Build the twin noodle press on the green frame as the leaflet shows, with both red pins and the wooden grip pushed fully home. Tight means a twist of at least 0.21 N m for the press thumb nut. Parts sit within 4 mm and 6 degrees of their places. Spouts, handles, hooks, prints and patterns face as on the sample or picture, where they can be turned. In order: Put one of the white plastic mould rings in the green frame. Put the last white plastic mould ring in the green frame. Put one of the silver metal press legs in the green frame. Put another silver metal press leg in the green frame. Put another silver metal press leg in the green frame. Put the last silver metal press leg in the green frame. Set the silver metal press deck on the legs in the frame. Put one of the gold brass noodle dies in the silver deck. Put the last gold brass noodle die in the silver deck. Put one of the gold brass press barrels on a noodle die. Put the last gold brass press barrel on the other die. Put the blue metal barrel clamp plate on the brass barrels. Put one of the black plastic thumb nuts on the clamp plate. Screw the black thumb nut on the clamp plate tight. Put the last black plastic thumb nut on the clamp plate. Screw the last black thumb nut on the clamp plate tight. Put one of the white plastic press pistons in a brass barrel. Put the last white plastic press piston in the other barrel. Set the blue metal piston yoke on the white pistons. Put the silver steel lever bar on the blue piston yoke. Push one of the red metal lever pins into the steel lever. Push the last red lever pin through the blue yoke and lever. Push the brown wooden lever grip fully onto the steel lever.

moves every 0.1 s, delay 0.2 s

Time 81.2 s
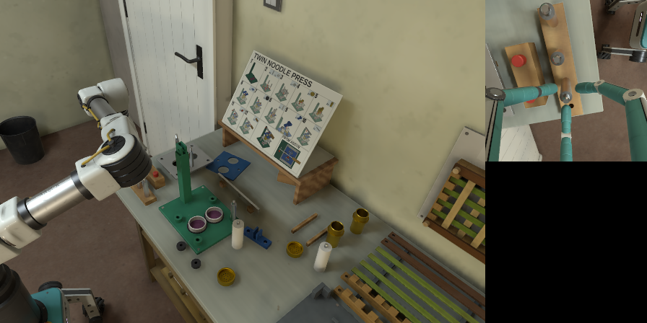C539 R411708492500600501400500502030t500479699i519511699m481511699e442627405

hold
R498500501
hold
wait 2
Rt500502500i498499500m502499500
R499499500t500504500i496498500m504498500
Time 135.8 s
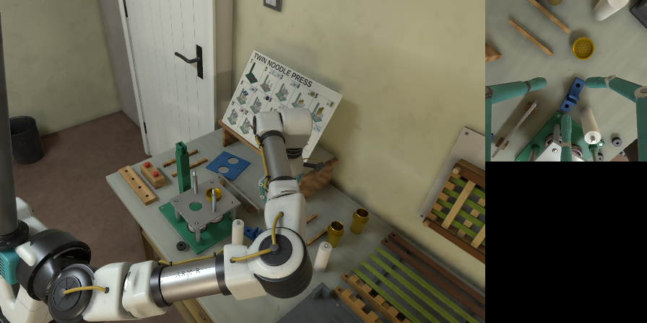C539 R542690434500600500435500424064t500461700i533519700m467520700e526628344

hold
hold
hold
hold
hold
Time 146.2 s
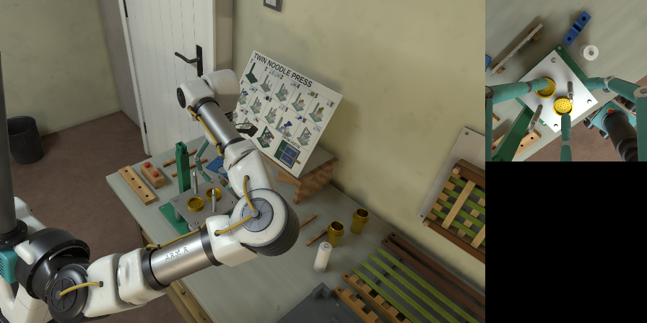C539 R499670439500600500450500414060t500463700i531518699m468518700e519614352

R566498490500508499500
R567498491500508499500
R567499491500508499500
R567499491500508499500e504509503
R566499491500508499500e503507507
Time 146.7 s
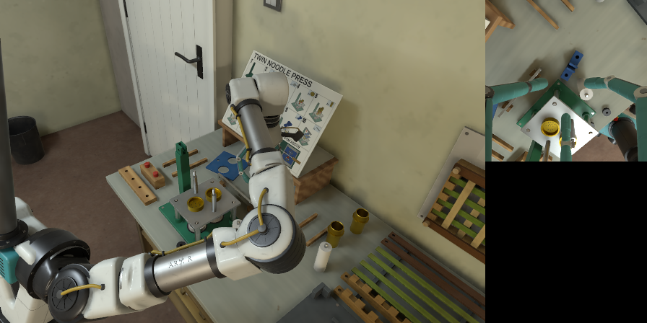C539 R531669436500600500438500421060t500463700i531518699m468518700e523620347

R566498491500509499500e502505513
R565501491500509499500e502506517
R565505491500509499500e501506520
R564512491500509499500
R561519491500510499500
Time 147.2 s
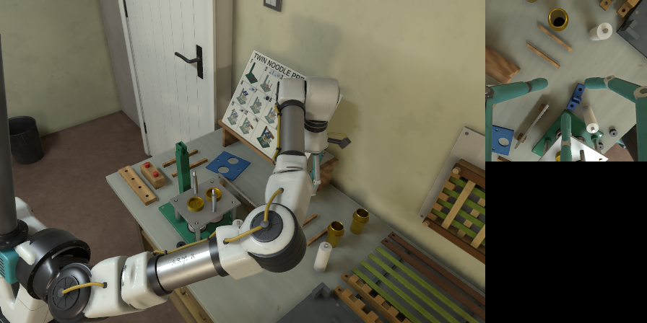C539 R559670434500600500429500430060t500463700i531518699m468518700e523622352

R555532492500511499500
R547542494500511499500
R534551495500511499500e506526513
R523555496500510499500e507526507
R512549497500508499500e506521501
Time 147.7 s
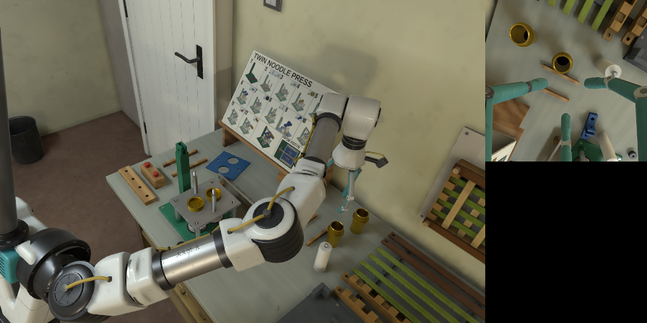C539 R582684432499600500419499441060t500463700i531518699m468518700e525629361

R505537498501506499500
R501521500
hold
hold
hold
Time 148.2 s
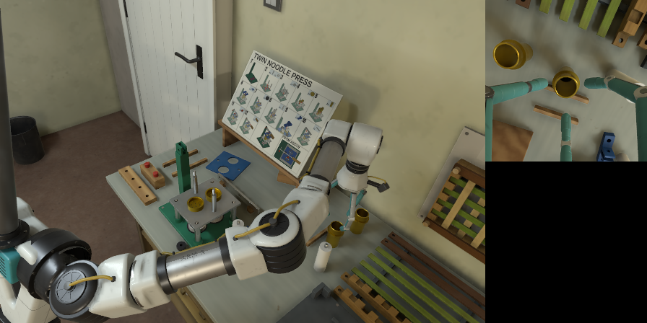C539 R586699431500600501415500448060t500463700i531518699m468518700e527634359

R498499499
hold
hold
hold
R497498499
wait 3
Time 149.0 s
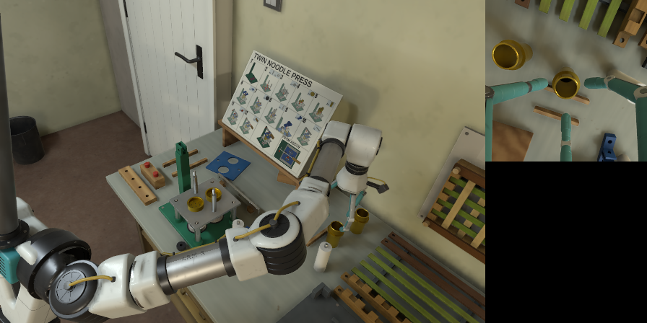C539 R586699431500600501415500448060t500463700i531518699m468518700e527635358

hold
R499508500t500502500i499499500m502499500
R499517500t500508499i491495499m510494498
R499525500t500502500i498499500m502499500
R499524500t500506499i493496499m507496499
R498516500t500498501i503502501m497502501
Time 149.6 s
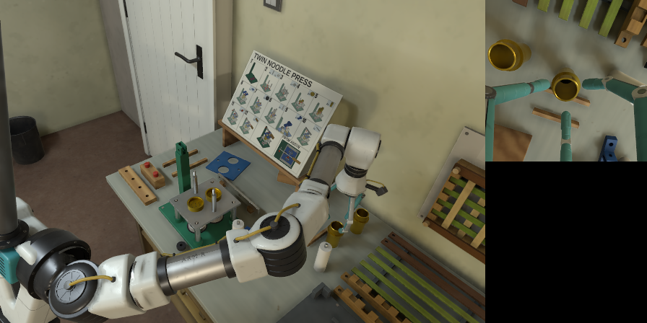C539 R586703431500600501415500448049t500469699i527515699m474515699e527636358

R498507500t500498500
hold
Rt500499500
hold
hold
Rt500505500i495497500m505497500
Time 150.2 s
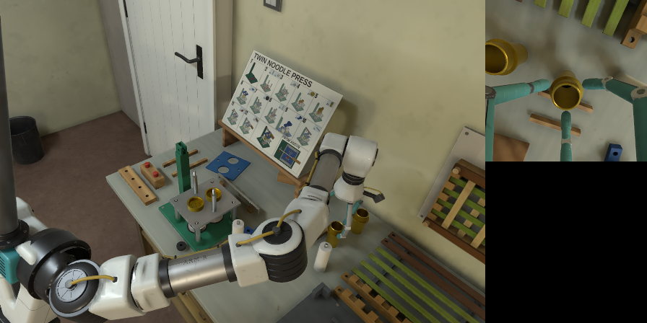C539 R586708431500600501415500448054t500466700i529517700m471516700e528639357

hold
Rt500505500i495497500m505497500
Rt500505500i495497500m505497500
Rt500505500i495497500m505497500
Rt500505500i499500500m501500500
Rt500506498i492496497m508496497
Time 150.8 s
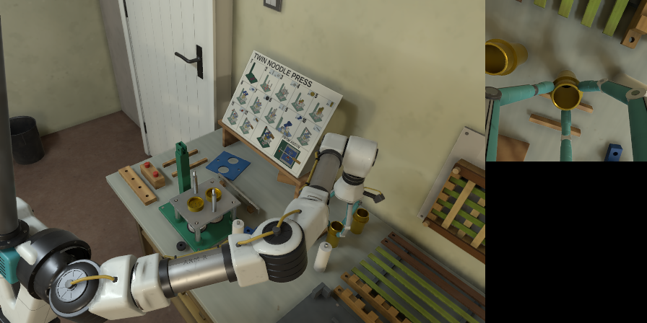C539 R586708431500600501415500448039t500475700i523513700m477513700e528639357

Rt500515495i480489493m520488493
Rt500523492i470482487m531482487
Rt500524492i468481487m532481487
Rm532481486
Ri469482487
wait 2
R497488500
R494478500499501500500
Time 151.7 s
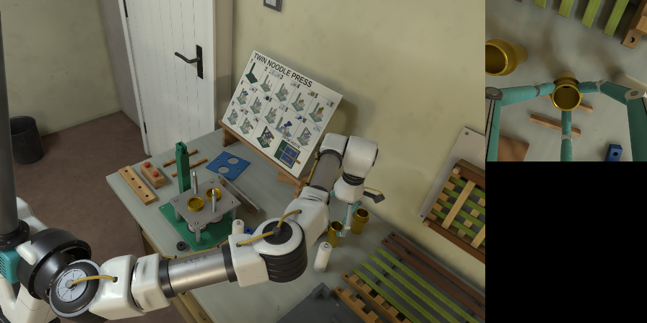C539 R586708431500600501415500448035t500477699i521512699m479513699e528639357

R481466504500502500500e497486503
R465460508500503500500e496482495
R451460511500504500500e496481489
R442465513500505500500e497485488
R438471514500505500500e497486490
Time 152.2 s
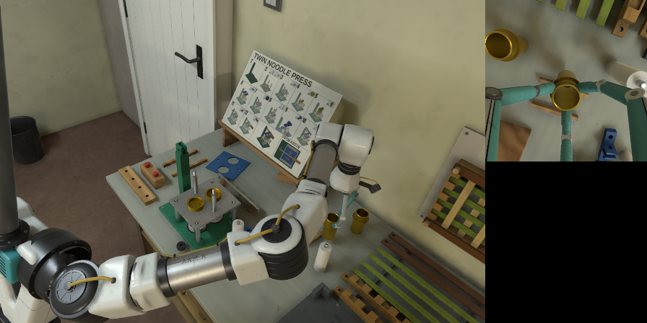C539 R577697433500600501413500451035t500477699i521512699m479513699e527633355

R436474515500505500500e496487492
R435475515500504500500e496488496
R435477515500504501500e495487499
R435478515500504501500e495488501
R435478514500504501500e494485505
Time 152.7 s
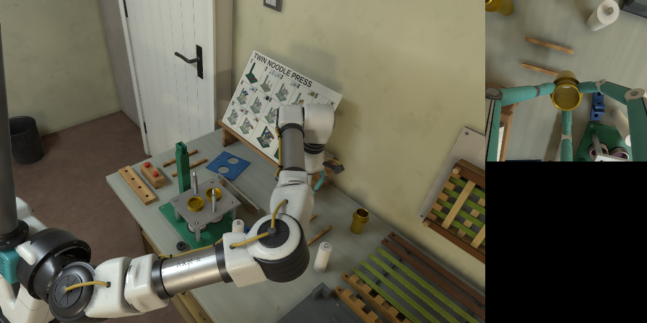C539 R554687438501600501410501456035t500477699i521512699m479513699e526628350

R435477514500504501500e493484508
R435478515500504501500i469483487m531480486e492483511
R435478516500505501500e492485513
R435478515500505500500e490482516
R435480515500505500500e489482517
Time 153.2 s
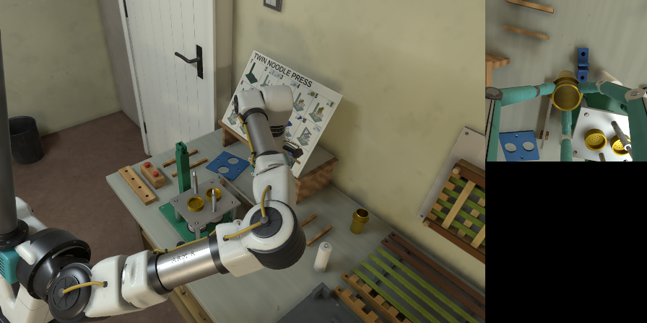C539 R527679444500600501408501461035t500477699i520513699m479513699e523621352

R434482515500504500500e488482519
R434486515500505501500e488484521
R438491514500505501500e487484521
R451499512500504501500
R466507507500503500500
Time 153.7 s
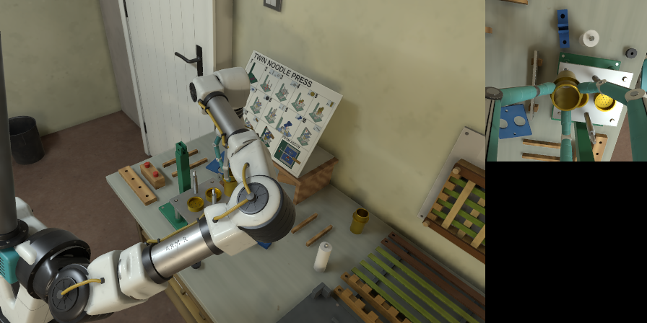C539 R497672450501600501405501469035t500477699i520513699m478512699e516611360

R482508504
R492505501
hold
hold
hold
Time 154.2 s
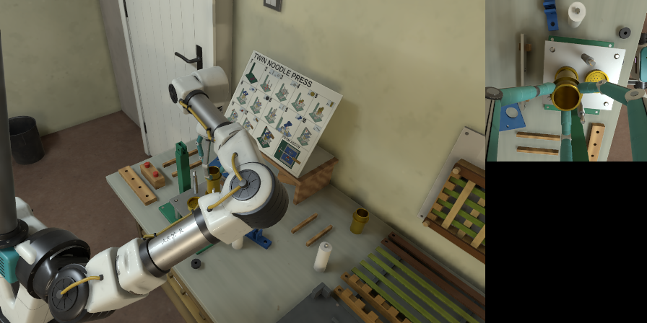C539 R489675452501600500404501472035t500477699i520513699m478512699e515610364

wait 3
Ri470481487m533481486
hold
hold
R499502501500501501500
R499506501
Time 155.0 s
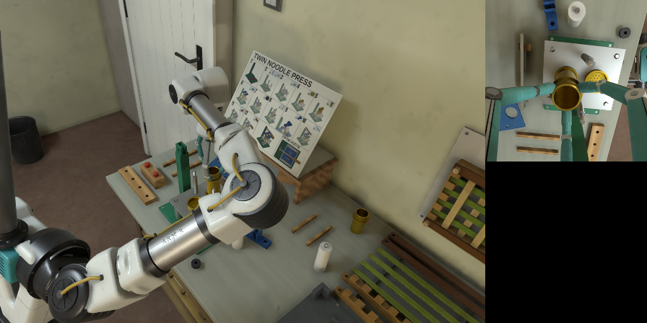C539 R489675452500600501404501471035t500477699i521512699m479513699e515610364

R499508501
R499507500
R499506500
R499506500i469483487m532480486
R499506500
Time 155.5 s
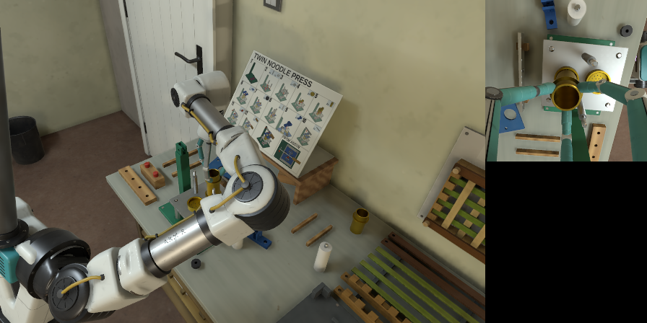C539 R489678452499600500404500472035t500477699i521512699m479513699e516611364

R498506500
hold
hold
hold
R498500500t500517495i476487492m525485491
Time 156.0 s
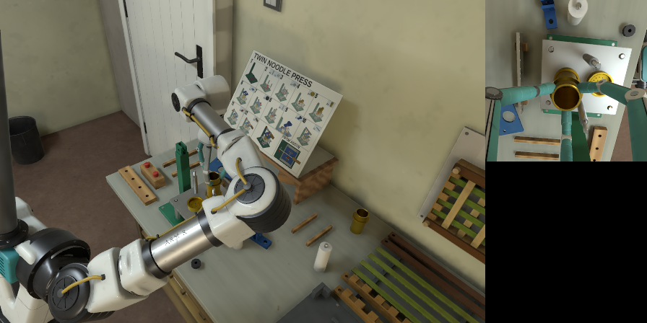C539 R489681452499600500404500472035t500477699i520513699m479513699e516613364

Rt500506499i492495498m509495498
Rt500499500i501500500m499500500
Rt500499500i501501500m499501500
Rt500499500i501501500m499501500
Rt500498500i501501500m498501500
Rt500495500i504503500m496502500
Rt500495500i504502500m496502500
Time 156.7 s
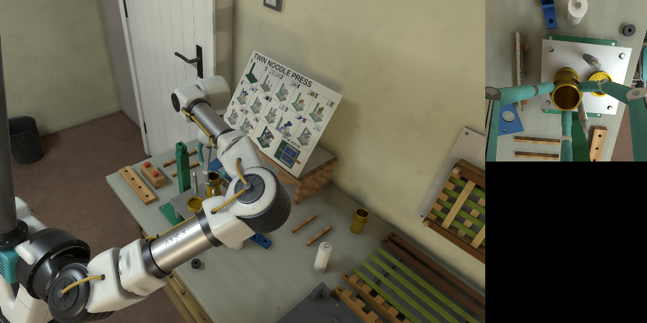C539 R489681452499600500404500472041t500474699i523514699m477514700e516613364

hold
hold
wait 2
R499489499t500498501i502501500m498500500e498496499
R502479498e496492498
R515473492t500499500e499494489
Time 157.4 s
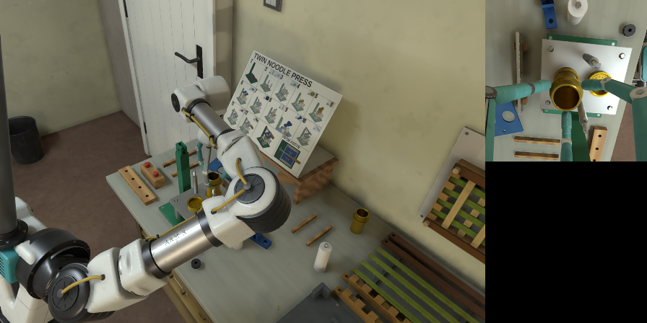C539 R489681452499600500404500472050t500469699i527516700m473516700e516613364

R530474484e505502482
R546485476e511510472
R554497472e514517469
R555509471e515521469
R552518474e514523472
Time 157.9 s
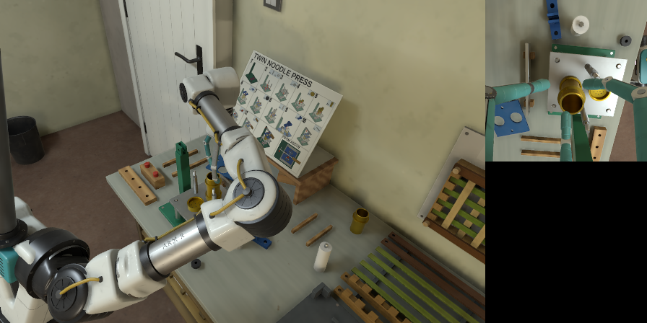C539 R497673449499600501404500472054t500467699i529517700m471516700e517611359

R538522480
R523521487
R510514494
R503507498
hold
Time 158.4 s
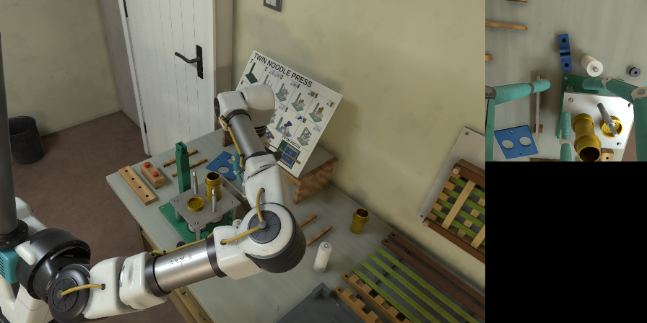C539 R518680439499600501404499472054t500467699i529517700m471516700e523620347

hold
hold
B500499501
B500493510
B501482527
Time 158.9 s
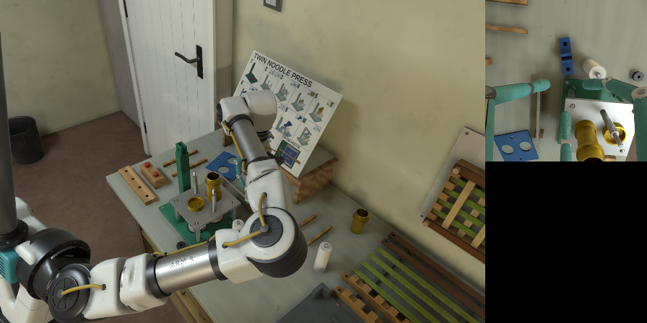C539 R519682439499600501404500472054t500467699i529517700m471516700e523620347

B502470544
B502462555
B503460560
B503463557
B502471546
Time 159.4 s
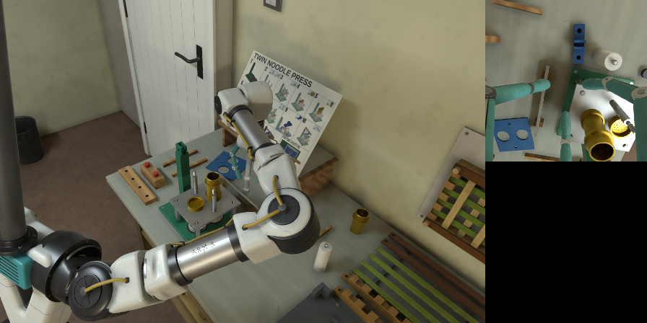C539 R516682451500600500409500459054t500467699i529517700m471516700e532621358

B501482530
B501494512
hold
hold
hold
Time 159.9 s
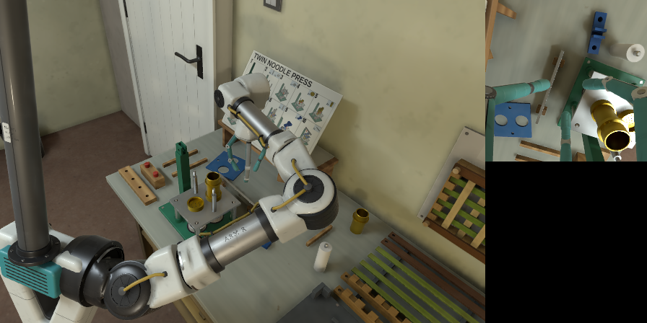C539 R514682461499600500414499448054t500467699i529517700m471516700e541620374

hold
hold
hold
hold
hold
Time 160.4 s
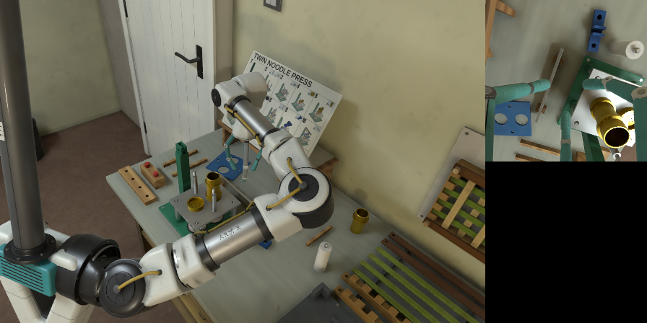C539 R513682461499600500414500448054t500467699i529517700m471516700e541620374

hold
R508500497
R520501495
R537502492
R551503490e510514484
R560504488e510515483
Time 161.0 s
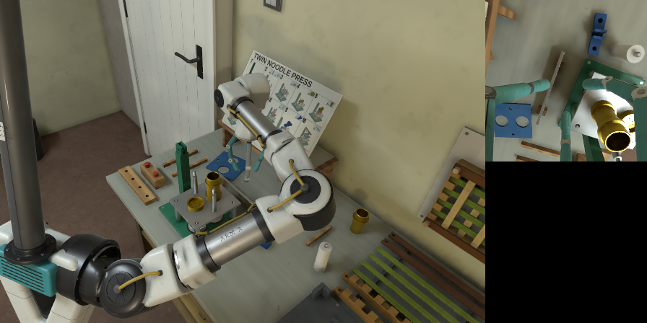C539 R517682461499600500414500448054t500467699i529517700m471516700e543623372

R564505486e509514483
R565506486e508514485
R565505486
R565505486
R565505486
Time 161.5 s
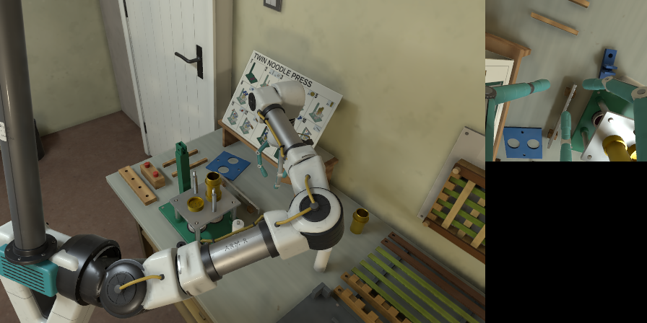C539 R543685457499600500414499448054t500467699i529517700m471516700e546628365

R565506487e503509501
R565505486e501505503
R565505486500499498500
R565505486
R565508487
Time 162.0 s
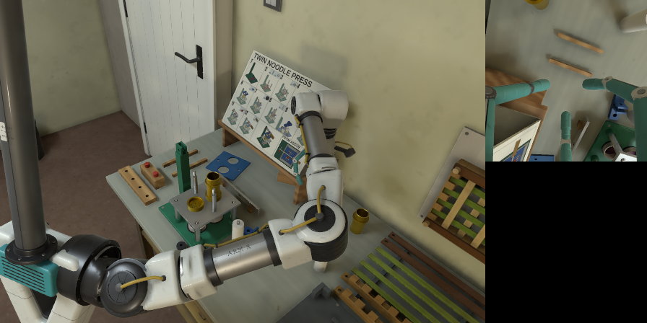C539 R568687453498600500414499448054t500467699i529517700m471516700e548631364

R564510487
R562513487e495509533
R557517487e492508537
R543519490e493511534
R527519493e496512527
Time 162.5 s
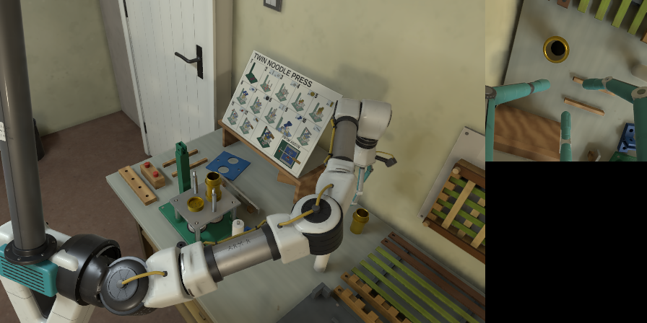C539 R596691449499600500415499447054t500467699i529517700m471516700e547634371

R512513496
hold
hold
hold
hold
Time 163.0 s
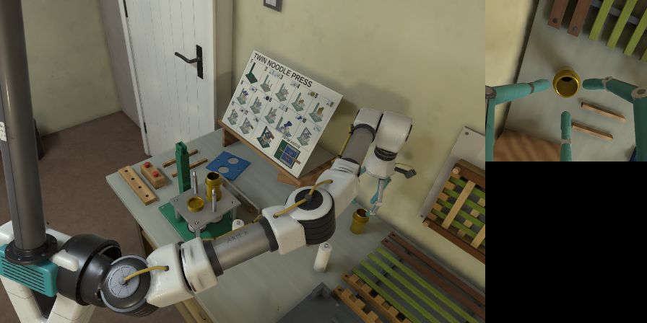C539 R609699447499600500415500447054t500467699i529517700m471516700e545637378

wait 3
R497498498
hold
hold
R497498498
hold
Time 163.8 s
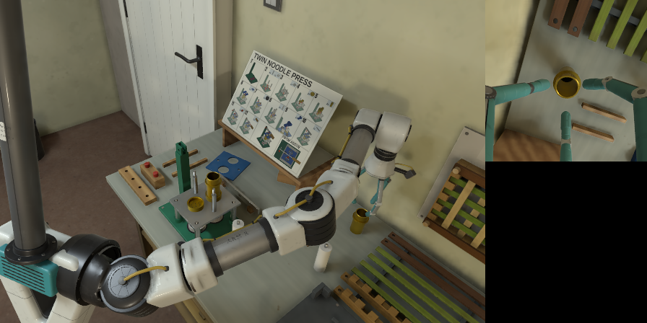C539 R609699447500600500415500448054t500467699i529517700m471516700e545637378

hold
R497508498
R497517498
R498525498
R498524499
R497517499
hold
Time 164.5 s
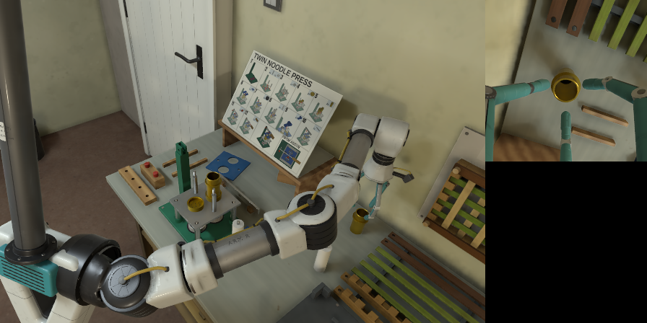C539 R609703446500600500415500448054t500467699i529517700m471516700e547639376

hold
hold
hold
Rt500505500i496497500m505498500
hold
Rt500505500i496497500m505498500
